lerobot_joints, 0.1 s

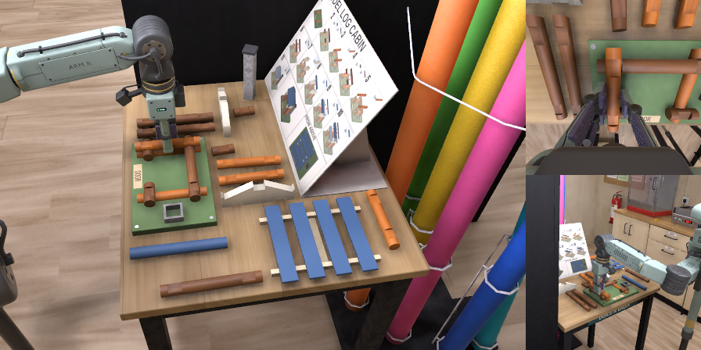R joints -116 94 81 106 -96 -97 3, 448 432 50, 0 1 -100, 10 -99 -1, 22. Torso joints 619. Base. Camera 569 -360 773, 8 68 -73, 100 -8 3
{"j1.pos": -115.6, "j2.pos": 93.6, "j3.pos": 81.1, "j4.pos": 105.7, "j5.pos": -95.5, "j6.pos": -97.4, "j7.pos": 3.4, "grip.pos": 19, "t1.pos": 618.5, "forward.pos": 0.0, "left.pos": 0.0, "turn_left.pos": 0.0}

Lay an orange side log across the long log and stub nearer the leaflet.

{"j1.pos": -115.6, "j2.pos": 93.6, "j3.pos": 81.2, "j4.pos": 105.6, "j5.pos": -95.5, "j6.pos": -97.4, "j7.pos": 3.5, "grip.pos": 29, "t1.pos": 618.5, "forward.pos": 0.0, "left.pos": 0.1, "turn_left.pos": 0.0}
